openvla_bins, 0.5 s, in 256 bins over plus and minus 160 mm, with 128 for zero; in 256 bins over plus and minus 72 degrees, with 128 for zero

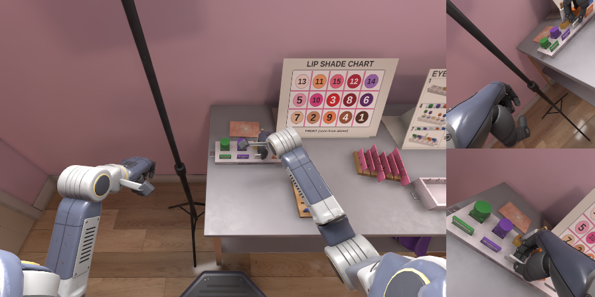R 145 22 761, 2 61 79, -1 -79 61, 2, tips 14 38 124, 24 55 125, 6 55 125, -10 43 56, -22 42 51. L -227 107 629, 0 61 80, -20 78 -59, 11, tips 17 -29 107, 17 -65 108, 6 -43 74, -10 -40 66, -22 -39 59. Base. Head 0 53. Camera 663, 0 -60 -80

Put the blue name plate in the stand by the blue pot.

129 128 128 128 129 129 21 128 127 128 128 130 128 128 130 128 128 127 131 128 127 130 128 128 128 128 128 128 28 128 128 128 128 128 128 128 128 128 128 128 128 128 128 128 128 128 128 128 128
